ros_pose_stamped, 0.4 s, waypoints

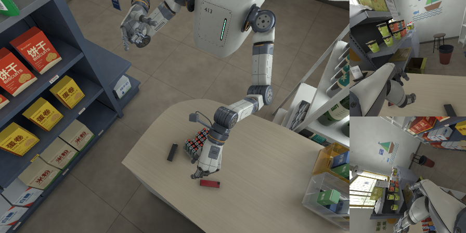R 429 -110 393, 46 88 10, 83 -39 -40, 72, tips 15 -12 123, 15 106 124, 6 43 74, -10 40 66, -21 39 60. L 628 231 110, 32 -26 -91, -86 -48 -17, 25, tips 15 -19 124, 15 -74 126, 6 -43 74, -10 -40 66, -22 -39 60. Camera 801 283 833, -38 -28 -88, -55 83 -2
right_pose: {position: {x: 0.4285, y: -0.1099, z: 0.3932}, orientation: {x: -0.632, y: -0.221, z: -0.542, w: 0.508}}
right_gripper: {position: 0.0718}
right_thumb: {thumb_x: 0.0151, thumb_y: -0.0123, thumb_z: 0.1230}
right_index: {index_x: 0.0154, index_y: 0.1055, index_z: 0.1238}
right_middle: {middle_x: 0.0057, middle_y: 0.0435, middle_z: 0.0741}
right_ring: {ring_x: -0.0097, ring_y: 0.0403, ring_z: 0.0663}
right_little: {little_x: -0.0211, little_y: 0.0389, little_z: 0.0600}
left_pose: {position: {x: 0.6283, y: 0.2308, z: 0.1104}, orientation: {x: 0.834, y: -0.509, z: 0.210, w: 0.029}}
left_gripper: {position: 0.0247}
left_thumb: {thumb_x: 0.0151, thumb_y: -0.0191, thumb_z: 0.1245}
left_index: {index_x: 0.0153, index_y: -0.0743, index_z: 0.1256}
left_middle: {middle_x: 0.0064, middle_y: -0.0433, middle_z: 0.0741}
left_ring: {ring_x: -0.0101, ring_y: -0.0405, ring_z: 0.0658}
left_little: {little_x: -0.0215, little_y: -0.0393, little_z: 0.0596}

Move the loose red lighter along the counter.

right_pose: {position: {x: 0.4286, y: -0.1096, z: 0.3932}, orientation: {x: -0.632, y: -0.221, z: -0.542, w: 0.507}}
right_gripper: {position: 0.0716}
right_thumb: {thumb_x: 0.0149, thumb_y: -0.0120, thumb_z: 0.1231}
right_index: {index_x: 0.0156, index_y: 0.1056, index_z: 0.1242}
right_middle: {middle_x: 0.0057, middle_y: 0.0435, middle_z: 0.0740}
right_ring: {ring_x: -0.0098, ring_y: 0.0403, ring_z: 0.0662}
right_little: {little_x: -0.0209, little_y: 0.0390, little_z: 0.0600}
left_pose: {position: {x: 0.6090, y: 0.3196, z: 0.0452}, orientation: {x: 0.836, y: -0.513, z: 0.175, w: 0.081}}
left_gripper: {position: 0.0249}
left_thumb: {thumb_x: 0.0152, thumb_y: -0.0190, thumb_z: 0.1245}
left_index: {index_x: 0.0154, index_y: -0.0743, index_z: 0.1259}
left_middle: {middle_x: 0.0063, middle_y: -0.0433, middle_z: 0.0742}
left_ring: {ring_x: -0.0102, ring_y: -0.0405, ring_z: 0.0654}
left_little: {little_x: -0.0216, little_y: -0.0394, little_z: 0.0596}
